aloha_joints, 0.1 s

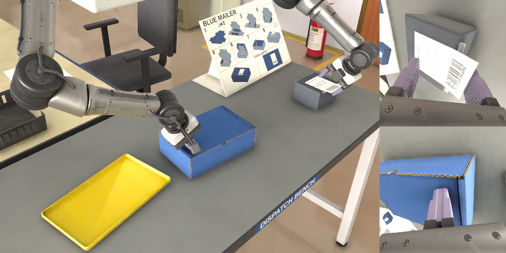R joints 57 33 -100 100 63 -45 -106, 416 -62 911, 2 41 -91, -4 -91 -41, 0. L joints 57 43 -88 34 89 -93 -98, 457 547 915, -57 -1 -82, 82 2 -57, 70. Torso joints 529. Base. Camera 1162 -639 1648, -65 50 -58, 62 78 -2
[0.991, 0.746, -1.540, 0.585, 1.549, -1.619, -1.715, 0.74, 0.995, 0.581, -1.754, 1.739, 1.099, -0.783, -1.847, 0.00, 0.529, 0.000, 0.000, 0.000]

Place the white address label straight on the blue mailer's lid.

[1.003, 0.726, -1.540, 0.548, 1.543, -1.634, -1.732, 0.33, 0.991, 0.577, -1.756, 1.732, 1.094, -0.781, -1.846, 0.00, 0.529, 0.000, 0.000, 0.000]
